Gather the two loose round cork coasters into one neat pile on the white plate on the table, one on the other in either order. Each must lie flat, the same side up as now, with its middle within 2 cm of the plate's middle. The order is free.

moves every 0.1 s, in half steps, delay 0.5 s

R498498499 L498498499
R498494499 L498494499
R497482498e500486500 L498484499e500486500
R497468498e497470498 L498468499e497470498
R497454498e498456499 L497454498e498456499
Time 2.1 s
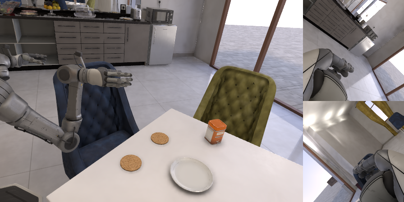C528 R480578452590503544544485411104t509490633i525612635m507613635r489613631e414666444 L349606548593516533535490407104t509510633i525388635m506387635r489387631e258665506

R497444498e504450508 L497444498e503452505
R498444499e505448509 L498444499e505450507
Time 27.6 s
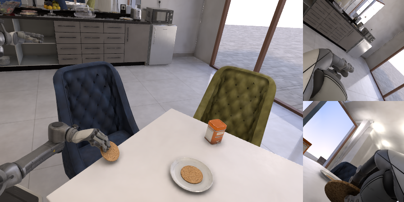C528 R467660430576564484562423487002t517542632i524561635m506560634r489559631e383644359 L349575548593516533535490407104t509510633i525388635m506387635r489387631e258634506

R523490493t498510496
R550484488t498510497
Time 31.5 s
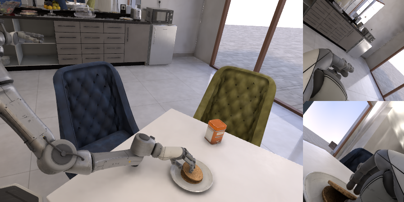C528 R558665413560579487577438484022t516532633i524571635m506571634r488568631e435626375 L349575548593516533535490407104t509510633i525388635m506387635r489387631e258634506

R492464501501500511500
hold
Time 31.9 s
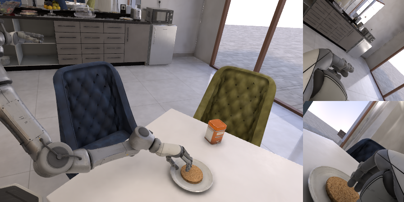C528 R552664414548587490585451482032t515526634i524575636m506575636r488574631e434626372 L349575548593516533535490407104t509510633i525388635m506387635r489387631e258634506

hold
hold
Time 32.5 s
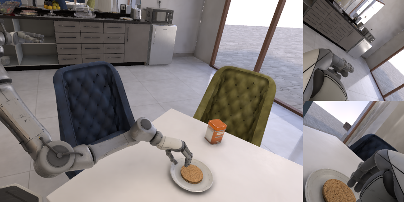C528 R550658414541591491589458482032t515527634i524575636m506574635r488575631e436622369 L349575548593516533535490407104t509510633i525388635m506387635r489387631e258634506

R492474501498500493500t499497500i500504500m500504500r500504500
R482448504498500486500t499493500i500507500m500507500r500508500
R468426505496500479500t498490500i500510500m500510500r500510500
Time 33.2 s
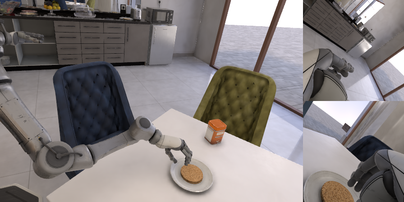C528 R549654415544589490588455482036t514525634i524577636m506577635r488577632e436622368 L349575548593516533535490407104t509510633i525388635m506387635r489387631e258634506

R453456508497500485500t498490500i500511500m500510500r500510500
R471478505499500492500t498489500i500511500m500510500r500510500
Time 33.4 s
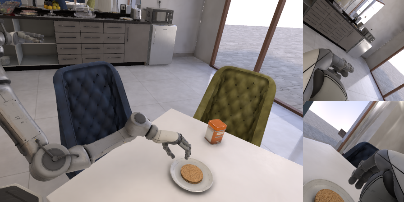C528 R546646415550586489584448483049t513518634i524584636m506583636r488584632e434622366 L349575548593516533535490407104t509510633i525388635m506387635r489387631e258634506

R488490503t498489500i500510500m500510500r500510500
Rt499490499i500509499m500510500r500510500
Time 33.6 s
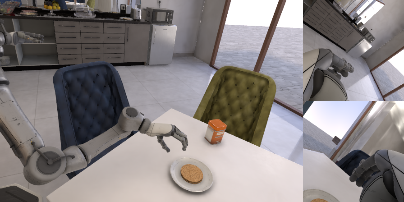C528 R540638416558580488579441483063t512511634i524590636m506591636r488591632e432622362 L349575548593516533535490407104t509510633i525388635m506387635r489387631e258634506

hold
hold
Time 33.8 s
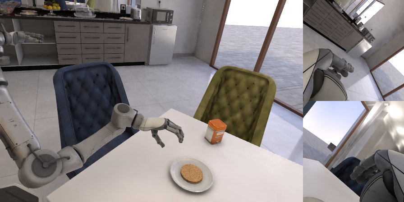C528 R535632417564576487574435484076t511505634i524598636m506598636r488598632e430623360 L349575548593516533535490407104t509510633i525388635m506387635r489387631e258634506

hold
hold
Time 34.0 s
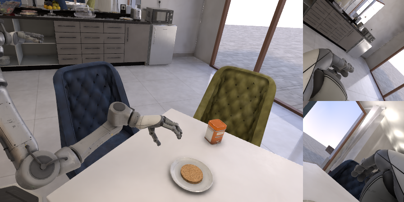C528 R533630418565574487573433485087t510499634i525603636m506603636r488603632e428624359 L349575548593516533535490407104t509510633i525388635m506387635r489387631e258634506

hold
hold
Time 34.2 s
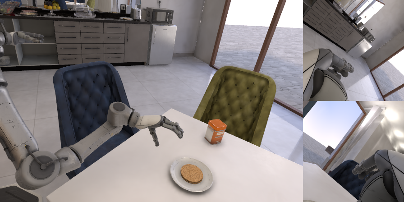C528 R533630418566574487573433485104t509491633i525611635m506611636r488612632e428624359 L349575548593516533535490407104t509510633i525388635m506387635r489387631e258634506

hold
hold
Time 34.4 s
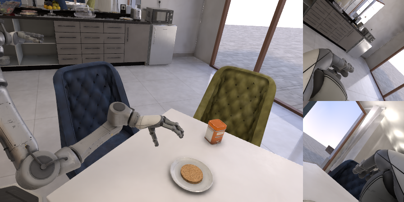C528 R533630418565574487573433485104t509490633i525612635m506612636r488613632e428624359 L349575547593516533535490407104t509510633i525388635m506387635r489387631e258634506

hold
hold
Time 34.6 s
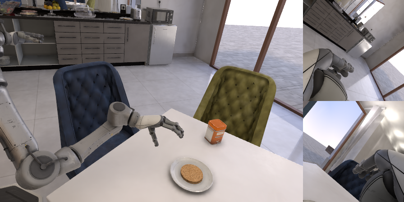C528 R533630418565574487573433485104t509490633i525612635m506612636r488613632e428624359 L349575548593516533535490407104t509510633i525388635m506387635r489387631e258634506

hold
hold
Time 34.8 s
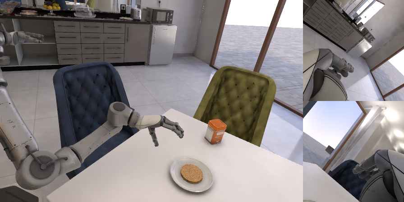C528 R533630418565574487573433485104t509490633i525612635m506612636r488613632e428624359 L349575548593516533535490407104t509510633i525388635m506387635r489387631e258634506

hold
hold
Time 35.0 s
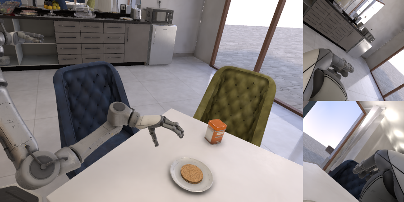C528 R533630418565574487573433485104t509490633i525612635m506612636r488613632e428624359 L349575548593516533535490407104t509510633i525388635m506387635r489387631e258634506

done
